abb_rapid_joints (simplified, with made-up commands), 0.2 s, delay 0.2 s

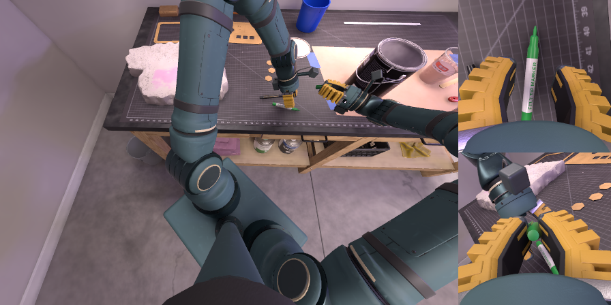R joints -5 56 4 86 71 71 59, 584 106 155, -16 99 -6, 96 14 -24, 10. L joints 6 29 -3 113 19 28 90, 543 182 61, 21 -42 -88, -89 -46 0, 35. Torso joints 112. Camera 48 41 580, 25 26 -93, 73 -69 0
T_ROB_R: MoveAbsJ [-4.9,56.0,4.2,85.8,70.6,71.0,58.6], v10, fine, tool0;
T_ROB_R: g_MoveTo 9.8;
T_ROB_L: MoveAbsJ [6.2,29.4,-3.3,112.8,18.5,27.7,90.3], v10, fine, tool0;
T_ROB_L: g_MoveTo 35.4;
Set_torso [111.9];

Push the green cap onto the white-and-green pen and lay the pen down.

T_ROB_R: g_MoveTo 8.2;
T_ROB_L: MoveAbsJ [8.0,32.3,-2.2,113.3,20.2,23.9,88.6], v150, fine, tool0;
T_ROB_L: g_MoveTo 33.9;
